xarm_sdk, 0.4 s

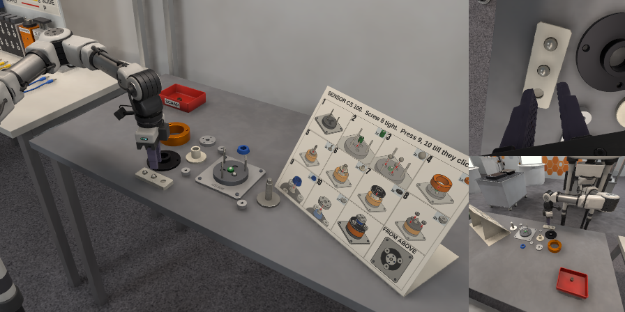R 547 -241 65, 1 -1 -100, 89 46 0, 22. Base. Camera -76 -909 693, 69 46 -57, 55 -83 0
arm.set_servo_cartesian([547.2, -241.5, 65.4, 179.8, 0.5, 117.5])
arm.set_gripper_position(172)
base.move(0.0, 0.0, 0.0)

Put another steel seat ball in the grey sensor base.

arm.set_servo_cartesian([541.3, -232.8, 46.1, 179.7, 0.0, 120.2])
base.move(-0.1, 0.1, 0.0)
